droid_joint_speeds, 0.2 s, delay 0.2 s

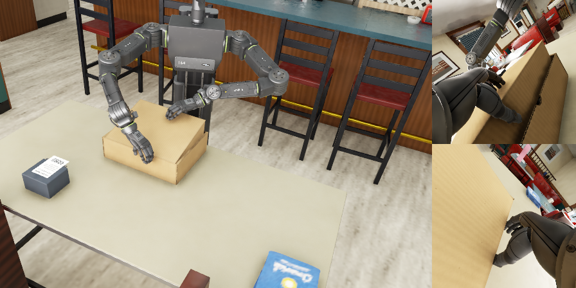R joints 81 34 -96 58 117 -48 -48, 648 -175 93, 1 0 -100, 50 86 0, 60, tips 12 3 105, 18 75 106, 3 76 105, -10 76 102, -23 76 91. L joints 74 38 -97 120 38 -24 43, 425 -66 149, 10 -43 -90, -38 81 -43, 68, tips 15 2 105, 17 -79 106, 4 -79 105, -10 -76 102, -23 -76 91. Torso joints 726. Base. Camera 1856 28 1031, -82 6 -58, 0 100 9

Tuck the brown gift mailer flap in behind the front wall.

[0.00, 0.00, 0.00, 0.00, 0.00, 0.00, 0.00, 0.27, 0.000, 0.000, 0.000, 0.000, 0.000, 0.000, 0.000, 0.000, 0.000, 0.000, 0.000, 0.000, 0.000, 0.000, 0.000, 0.20, -0.12, -0.06, 0.02, 0.24, -0.31, 0.06, 0.34, 0.000, 0.000, 0.000, 0.000, 0.000, 0.000, 0.000, 0.000, 0.000, 0.000, 0.000, 0.000, 0.000, 0.000, 0.000, 0.000, 0.000, 0.000, 0.00]
